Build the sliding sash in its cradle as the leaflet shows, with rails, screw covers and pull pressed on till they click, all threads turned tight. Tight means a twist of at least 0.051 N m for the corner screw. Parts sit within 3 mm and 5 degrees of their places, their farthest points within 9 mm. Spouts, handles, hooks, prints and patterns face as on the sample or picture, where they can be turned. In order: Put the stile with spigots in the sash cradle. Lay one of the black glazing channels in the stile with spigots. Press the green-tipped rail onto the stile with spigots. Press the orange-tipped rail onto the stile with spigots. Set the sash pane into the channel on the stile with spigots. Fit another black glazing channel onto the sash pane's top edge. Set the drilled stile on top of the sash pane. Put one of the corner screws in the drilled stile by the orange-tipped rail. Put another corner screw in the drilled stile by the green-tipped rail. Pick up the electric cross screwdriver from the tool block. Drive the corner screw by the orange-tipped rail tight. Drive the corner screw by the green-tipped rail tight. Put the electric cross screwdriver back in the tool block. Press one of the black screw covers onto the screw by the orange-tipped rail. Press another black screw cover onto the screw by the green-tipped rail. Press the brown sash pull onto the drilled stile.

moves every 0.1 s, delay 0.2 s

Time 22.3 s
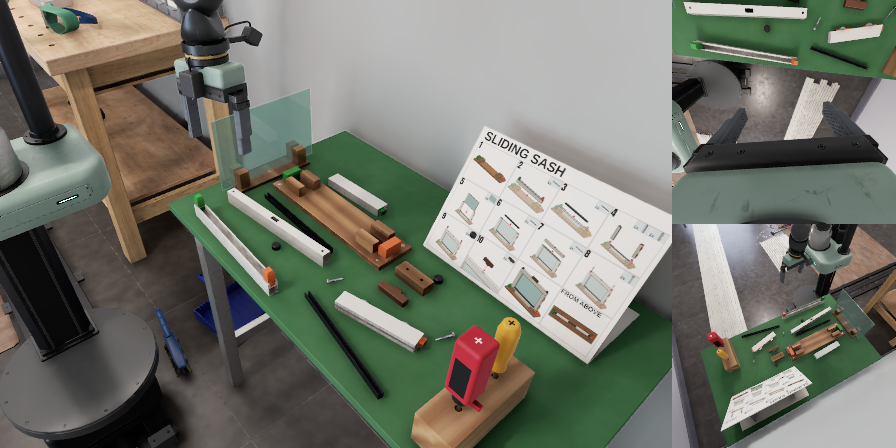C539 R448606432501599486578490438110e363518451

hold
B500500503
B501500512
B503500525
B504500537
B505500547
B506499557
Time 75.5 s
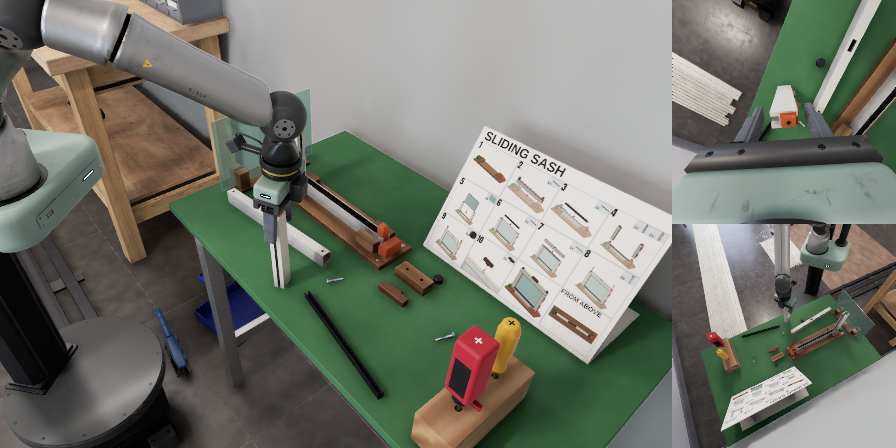C539 R469649430487599505534500594059e397548416

R498493501506500516500
R498493500505500514500
R498494500504499511500
R499497500503500508500
R499498501501500505500
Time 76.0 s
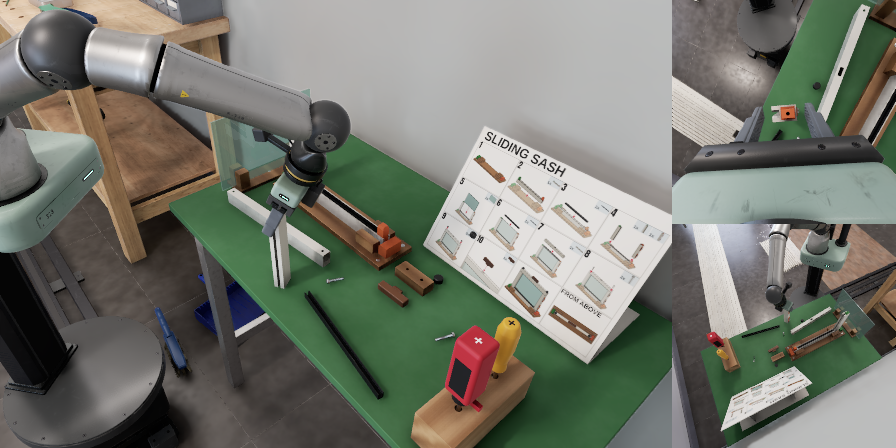C539 R468645430458590516534500594059e407562416

hold
hold
hold
R500501500
R500501500500500500460
R500501500500500500460
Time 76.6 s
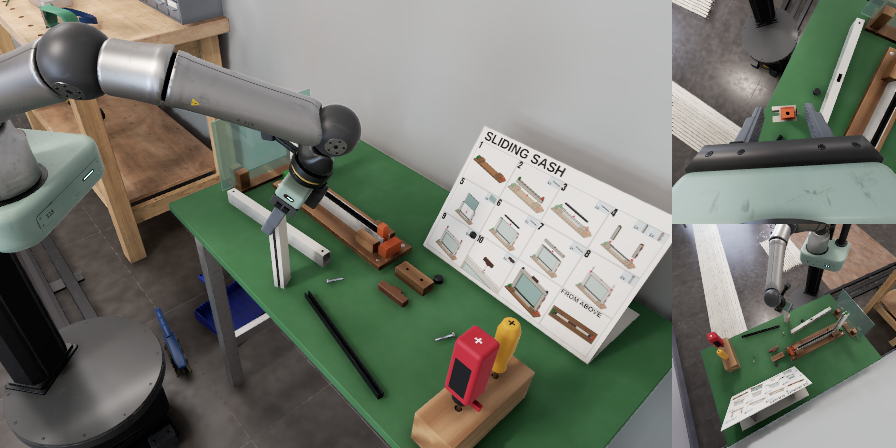C539 R468645430453587517534500594059e409566418

R500500500500500500462
hold
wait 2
R501492501500502500500
R502485502500504500500
R503484502500508500500
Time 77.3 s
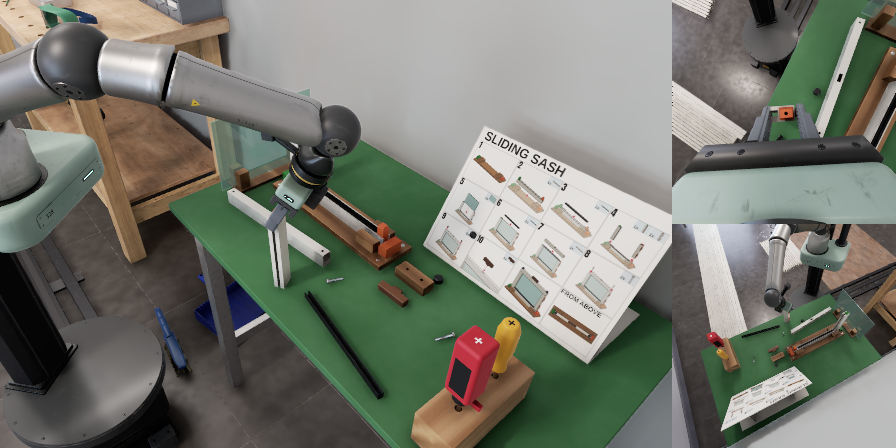C539 R468645430453587517534500594034e410566418

R506487504500513500500
R509487505500516500500
R510487506501517500500
R512487507501518500500
R513488508500518500500
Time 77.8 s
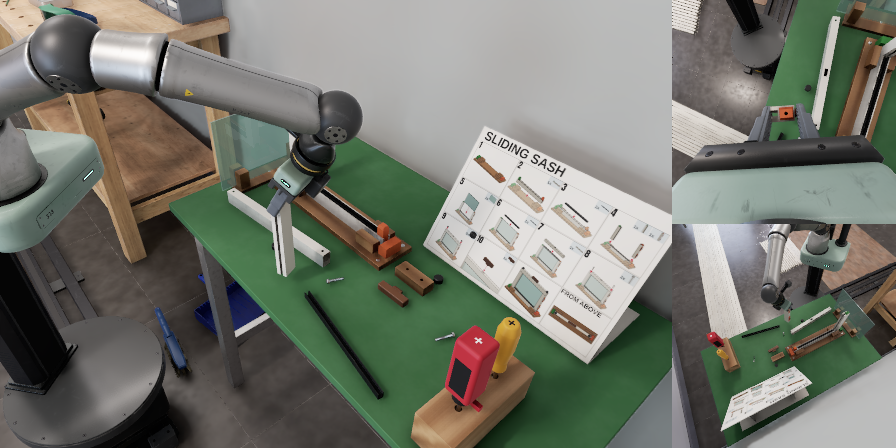C539 R471637432457587525551500586034e408563418

R514489509500518500500
R515489509500518500500
R517489509500518500500
R518490509500518500500
R518491509500517500500
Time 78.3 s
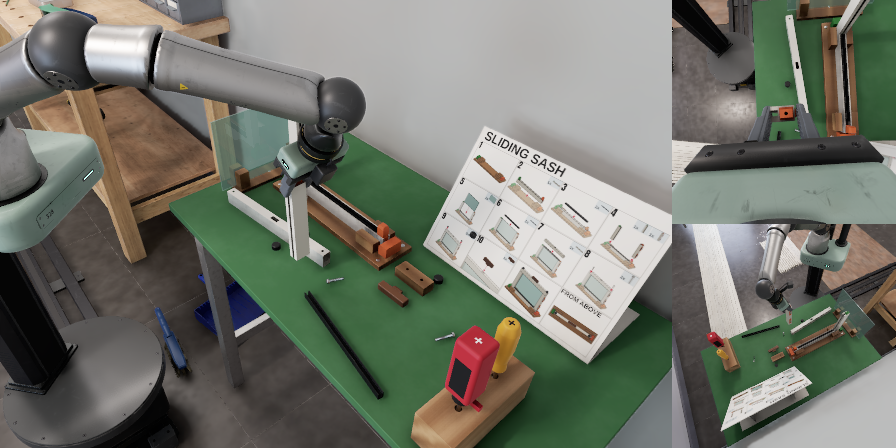C539 R478631437468586539578500563034e408562418

R519491509500517500500
R519492510500518500500
R519493510500518499500
R520493509500518499500
R520494509500518500500
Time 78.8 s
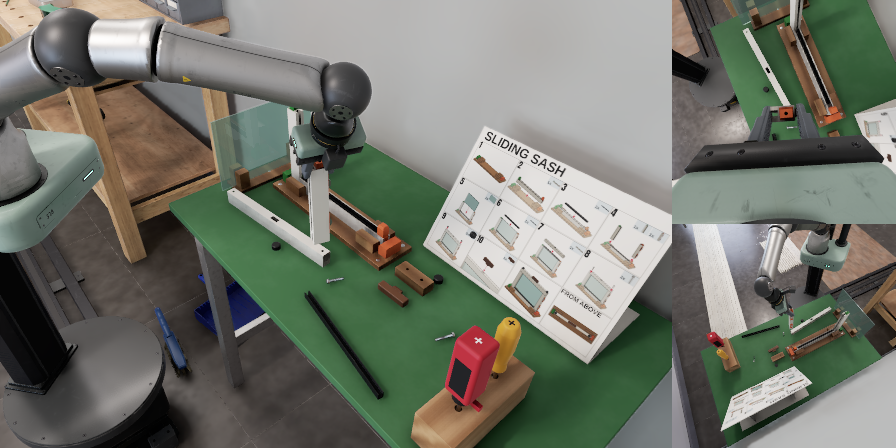C539 R487626441481586547593500536034e409562420

R520495509500518500500
R520495510500518500500
R520496509500518500500
R520497508500518500500
R519497508500518499500
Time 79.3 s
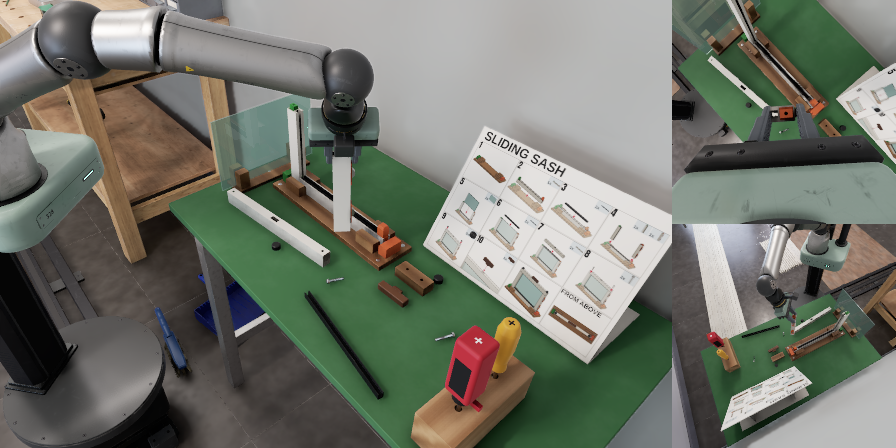C539 R499622447500587550600500499034e410561423

R518498508500517499500
R516499507500517500500
R517500506500518500500
R516500505500518500500
R514502505500518500500
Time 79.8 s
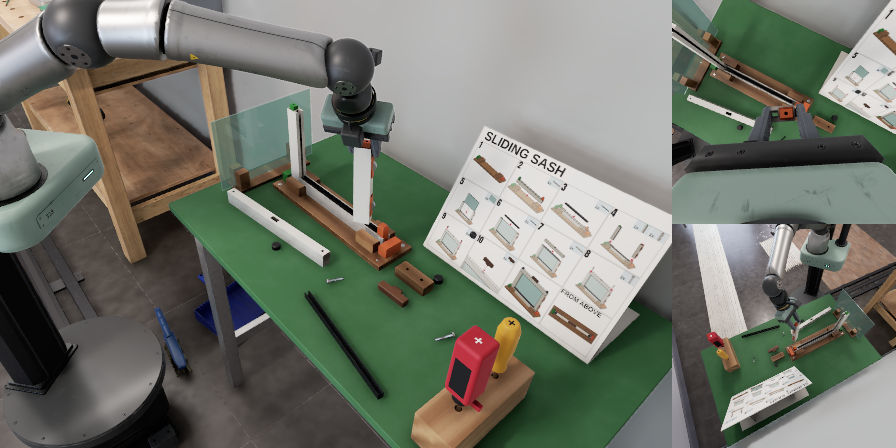C539 R510621452518587547594500465034e410558427

R512503505500518500500
R511503503500517500500
R509503502500515500500
R507504502500514500500
R505502501499511500500
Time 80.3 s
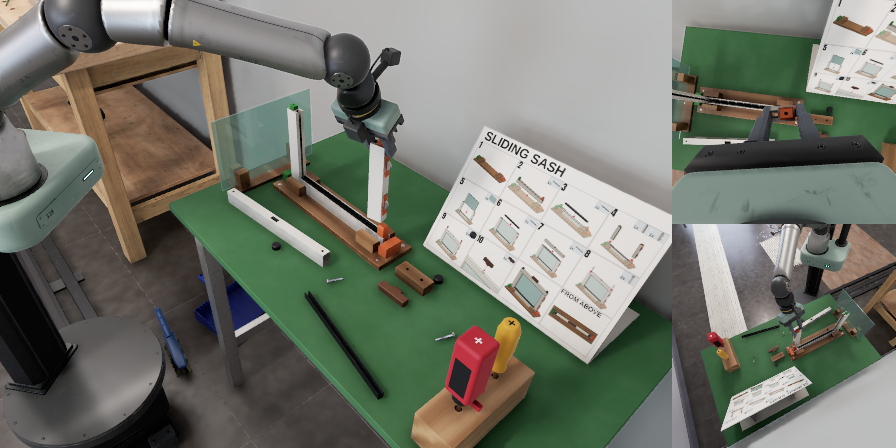C539 R518622454532586538576500435034e410555433

R503502501499507500500
hold
hold
hold
R501503500501500500500
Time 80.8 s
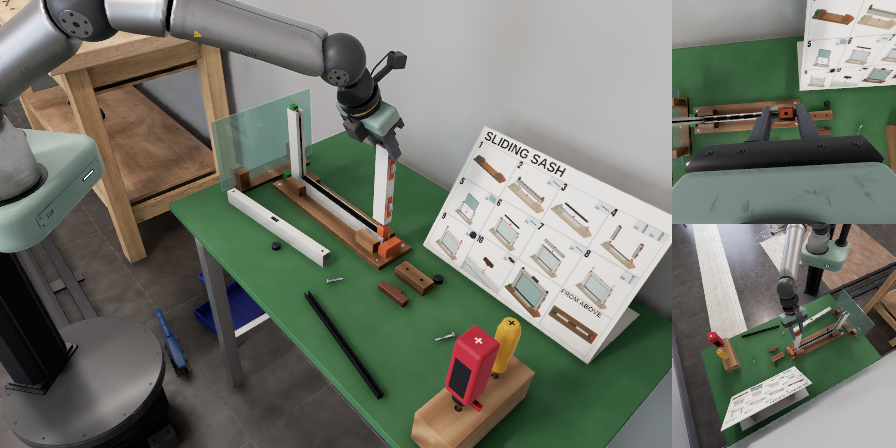C539 R520624455538587531564500423034e409552436

R502508500502500501500
R502512500
R500513500
R499513500
R500513500
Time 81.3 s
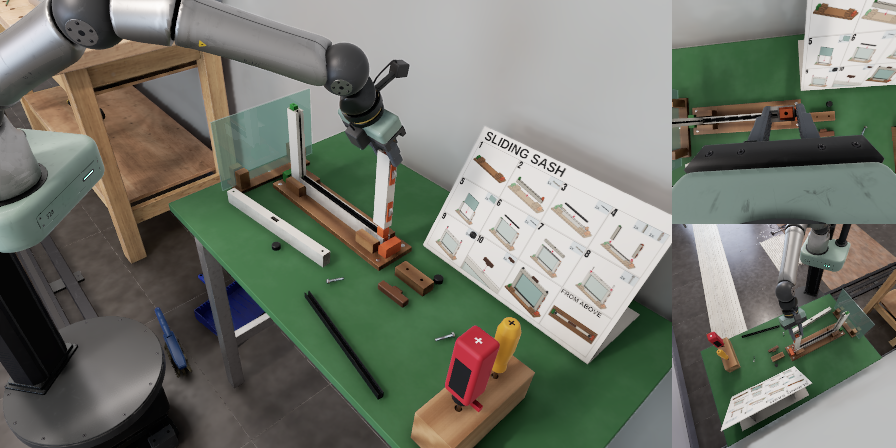C539 R521627455538587533564502423034e411555435

R500511500
R500508500
R500508500
R500510500
R501514501
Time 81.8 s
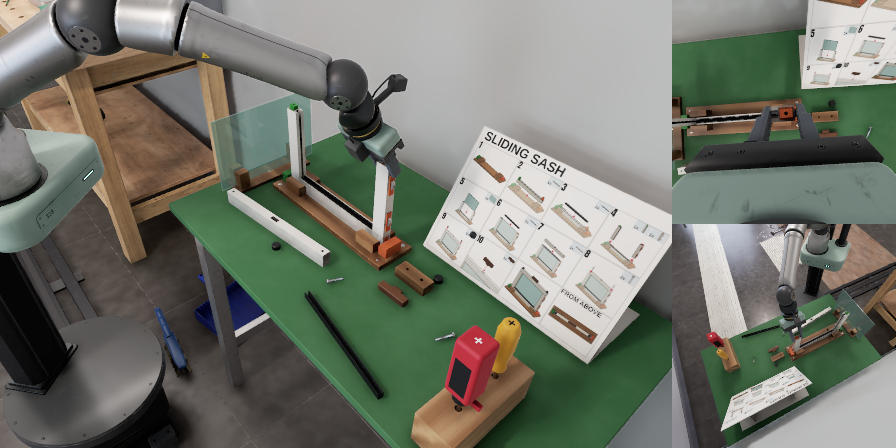C539 R521633455538586533564502423034e412557435

R501518501
R500519501
R499518500
R499512500
R499506500
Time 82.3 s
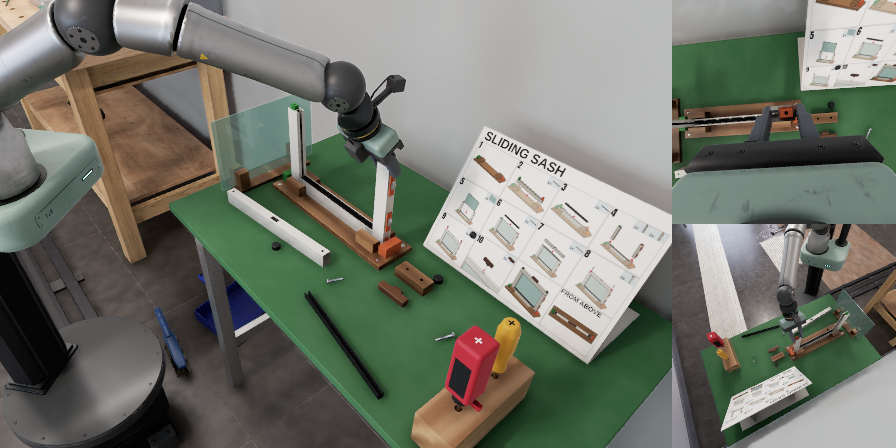C539 R521634455540586533563500423034e412557434

R499503499
R499500499
hold
hold
hold
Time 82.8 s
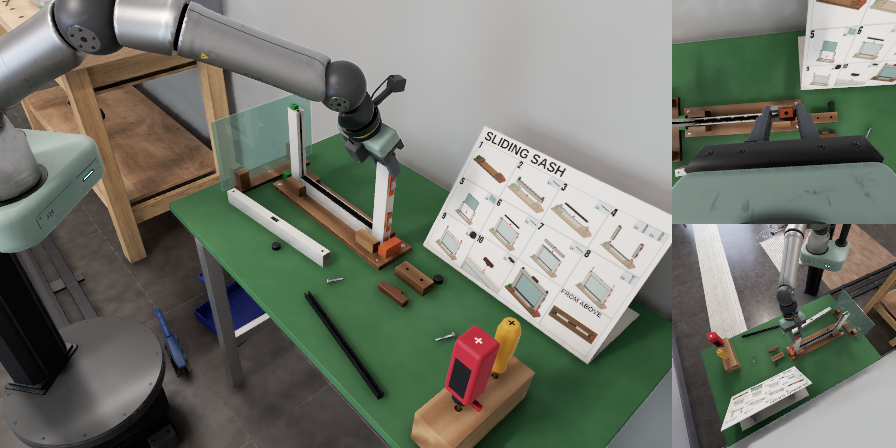C539 R521634455539586533564501423034e411557434

hold
R499500499
hold
hold
hold
R499500499500500501514
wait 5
